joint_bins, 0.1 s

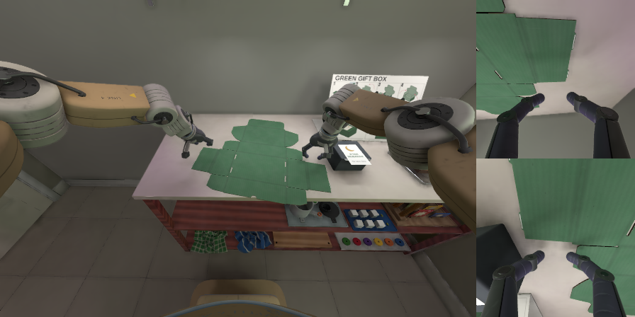R joints 95 10 -129 31 -59 24 43, 603 -328 827, 23 -7 -97, 21 98 -2, 35, tips 0 -26 146, 0 25 146. L joints 105 11 -123 71 -43 -7 54, 626 152 882, 57 -10 -81, 17 99 0, 35, tips 0 26 146, 0 -26 147. Torso joints 442. Base. Head 0 45. Camera 110 0 1313, 70 0 -71, 0 -100 0

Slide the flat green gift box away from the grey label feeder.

128 128 128 128 128 128 128 71 128 128 128 128 128 128 118 118 126 105 138 130 120 72 128 128 128 128 128 128 128 128 128 128 128 128
